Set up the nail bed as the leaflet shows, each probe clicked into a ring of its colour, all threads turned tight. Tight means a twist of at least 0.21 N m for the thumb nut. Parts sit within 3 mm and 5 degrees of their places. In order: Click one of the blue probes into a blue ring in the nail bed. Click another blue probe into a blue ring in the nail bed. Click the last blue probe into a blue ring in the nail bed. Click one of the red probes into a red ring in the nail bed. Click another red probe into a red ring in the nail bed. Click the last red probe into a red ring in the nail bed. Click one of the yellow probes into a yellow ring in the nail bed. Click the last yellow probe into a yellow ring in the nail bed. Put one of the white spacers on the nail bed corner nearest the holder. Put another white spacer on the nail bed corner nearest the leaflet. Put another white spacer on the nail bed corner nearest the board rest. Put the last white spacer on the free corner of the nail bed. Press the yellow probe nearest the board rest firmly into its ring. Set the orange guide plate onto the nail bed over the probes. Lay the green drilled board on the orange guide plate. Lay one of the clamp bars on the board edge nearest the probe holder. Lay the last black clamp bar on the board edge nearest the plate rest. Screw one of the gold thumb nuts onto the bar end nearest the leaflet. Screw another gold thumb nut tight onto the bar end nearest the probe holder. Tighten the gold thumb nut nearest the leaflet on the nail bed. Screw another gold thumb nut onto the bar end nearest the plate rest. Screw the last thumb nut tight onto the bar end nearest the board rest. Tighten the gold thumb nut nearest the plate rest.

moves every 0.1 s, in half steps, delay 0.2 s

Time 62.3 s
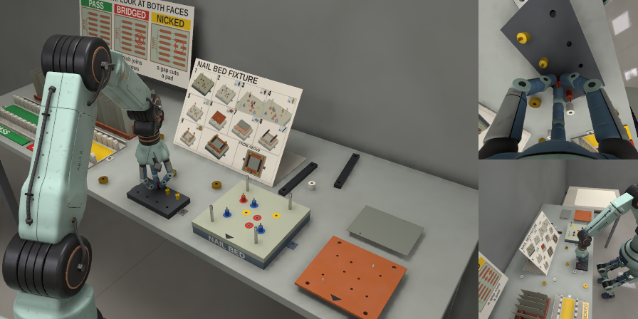C534 R432704522500600499402500518007t500488646i510506646m490505646e420584458

R553448460
R575468447t500506497
R584482442
R584490440t500507496i491494494m510494494
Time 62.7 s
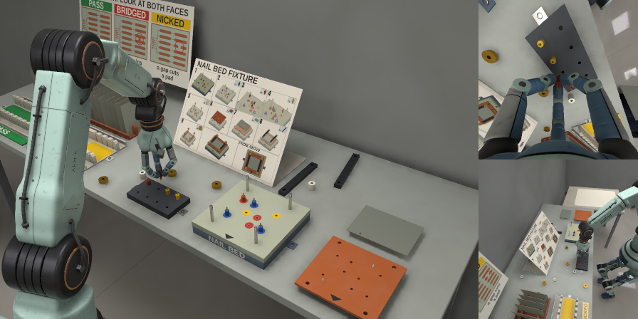C534 R438691518500600500402500518008t500488646i510506646m490506646e420578449

R582492440i492494495m509495495
R584494438t500508496i490494494m511494494
R586494438t500509496i489493494m512493493
R586492440498498500500i488493493
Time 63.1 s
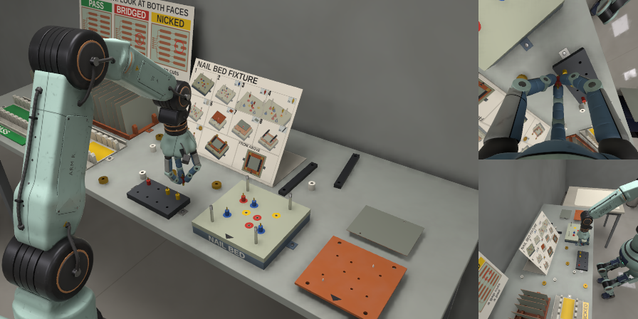C534 R456688505499600500402499518007t500488646i510506646m490506646e424575442

R584492440
R584494440t500509495
R584494440
R584498440
